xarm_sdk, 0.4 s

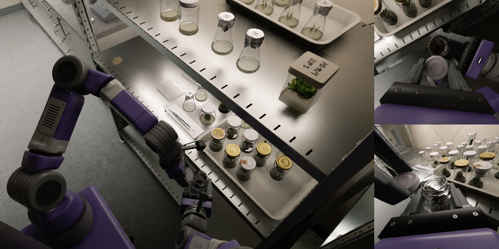R 437 -46 127, 70 64 -31, 67 -74 0, 60. L 399 -13 185, 22 -17 -96, -62 -79 0, 59. Camera 161 -309 952, 39 47 -79, 77 -64 1
right.set_servo_cartesian([437.3, -46.5, 127.1, -180.0, -72.0, 42.3])
right.set_gripper_position(547)
left.set_servo_cartesian([398.9, -12.6, 185.1, 179.9, -15.9, -38.1])
left.set_gripper_position(531)

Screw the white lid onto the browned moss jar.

right.set_servo_cartesian([437.3, -46.4, 127.4, -180.0, -72.1, 42.3])
right.set_gripper_position(457)
left.set_servo_cartesian([418.1, -27.7, 184.5, 180.0, -15.9, -38.0])
left.set_gripper_position(445)
